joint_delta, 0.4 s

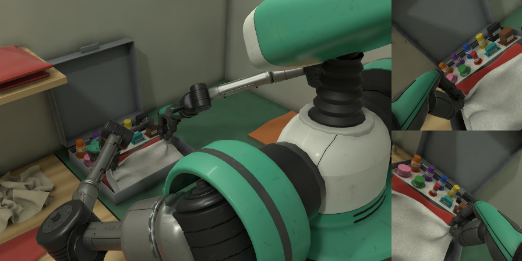R joints 88 35 -105 82 -136 42 -109, 640 -123 75, 10 7 -99, 99 6 11, 0, tips 20 44 123, 26 56 127, 5 47 122, -10 43 56, -22 42 51. L joints 62 27 -68 80 28 -60 56, 635 83 68, 8 -5 -100, -100 1 -8, 0, tips 17 -37 123, 24 -49 125, 6 -45 123, -10 -43 56, -22 -42 51. Torso joints 259. Base. Camera -194 457 789, 63 -53 -56, -64 -77 0

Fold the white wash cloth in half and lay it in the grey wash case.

R469463500424467455510500t500527486i493477490m500490494r500500500l501499501 L488470496430445569517500t503469485i494519491m499511493r500500500l500500500 B500500500
